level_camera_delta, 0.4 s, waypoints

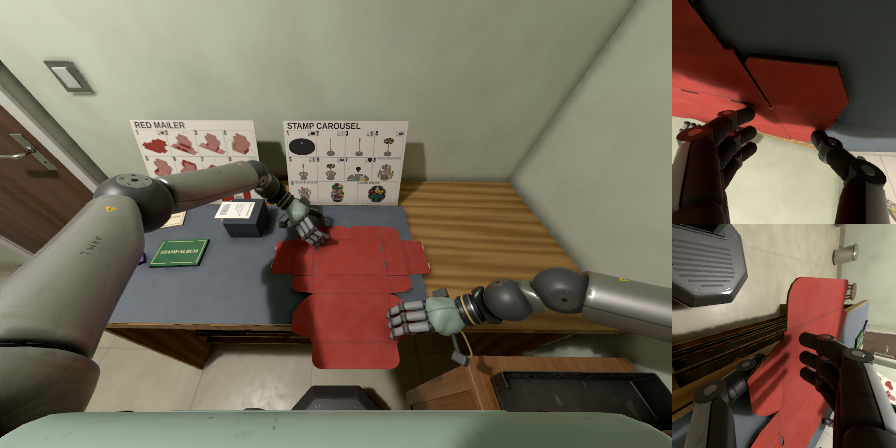R 154 570 175, -74 67 -1, -67 -74 1, 36, tips 0 -28 145, 23 26 146, 0 26 146, -23 26 146. L -39 575 484, 75 61 -27, 18 20 96, 63, tips 0 41 145, 23 -41 146, 0 -40 147, -23 -40 147. Base. Head 0 48. Camera 610, 0 74 67, 100 0 0

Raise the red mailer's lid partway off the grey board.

R497480543486510506499t500500500i500500500m500500500r500500500 L500509498500500501503t500502501i500503501m500499500r500499500 B500500500
